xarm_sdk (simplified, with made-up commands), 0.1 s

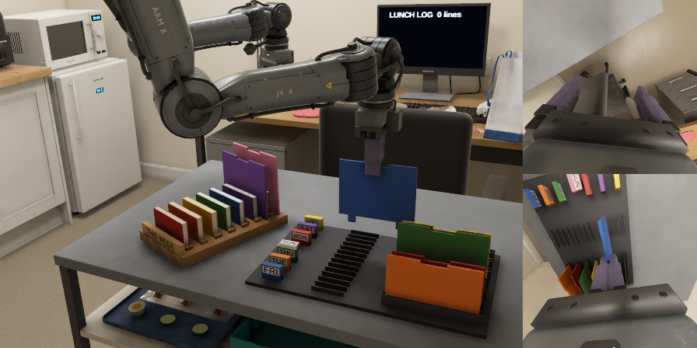R 474 -225 1025, 1 0 -100, 77 63 0, 4. L 555 350 1048, 0 0 -100, 0 100 0, 94. Base. Camera -128 -1056 1410, 38 85 -36, 91 -42 -4
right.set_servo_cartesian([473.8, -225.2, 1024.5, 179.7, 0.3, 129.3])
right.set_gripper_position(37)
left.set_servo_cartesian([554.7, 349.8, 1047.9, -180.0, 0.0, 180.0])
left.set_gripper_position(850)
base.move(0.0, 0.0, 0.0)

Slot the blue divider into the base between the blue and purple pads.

right.set_servo_cartesian([434.6, -186.4, 1035.5, 180.4, 0.2, 126.3])
right.set_gripper_position(1)
left.set_servo_cartesian([554.8, 349.7, 1047.9, -180.0, 0.0, 180.0])
